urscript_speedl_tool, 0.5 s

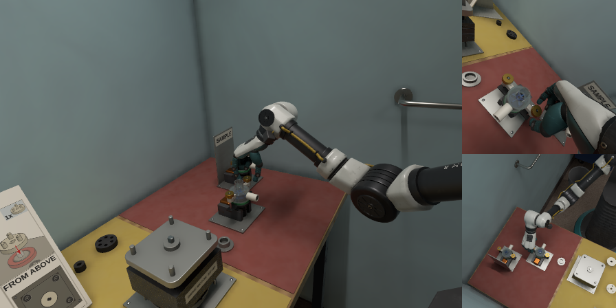R 20 413 761, 0 100 0, -96 -1 30, 21, tips 15 22 124, 15 72 125, 6 44 74, -10 40 66, -21 39 59. Base. Camera 526, -3 40 92, 100 7 0

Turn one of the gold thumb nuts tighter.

speedl(in_tool([0.000, 0.000, 0.000, 0.00, 0.00, -0.01]), a=5)
rq_move(216)
set_thumb([0.001, 0.009, -0.001])
set_index([-0.002, -0.011, 0.001])
set_middle([0.000, 0.000, 0.000])
set_ring([0.000, 0.000, 0.000])
set_little([0.000, 0.000, 0.000])
set_base([0.000, 0.000, 0.000])
